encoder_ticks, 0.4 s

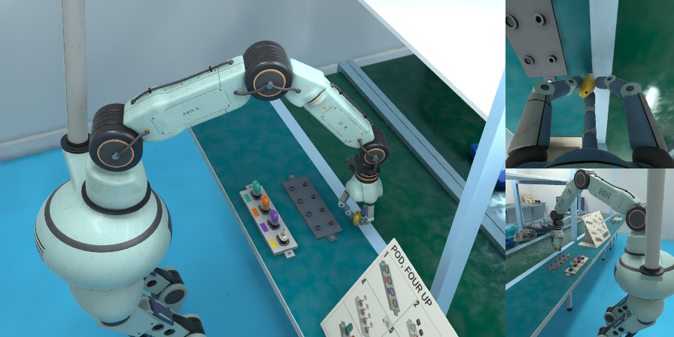R joints 17 51 78 4 42 14, 551 -178 50, 1 0 -100, 84 -55 0, 20, tips 0 -20 146, 15 9 146, -14 9 146. Torso joints 274. Base. Camera -189 -1161 1348, 29 67 -69, 92 -39 1
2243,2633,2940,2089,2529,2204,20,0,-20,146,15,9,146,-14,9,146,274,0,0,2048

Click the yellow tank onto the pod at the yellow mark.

2258,2483,3164,2093,2458,2034,5,0,-15,144,11,4,144,-9,5,144,274,0,0,2048
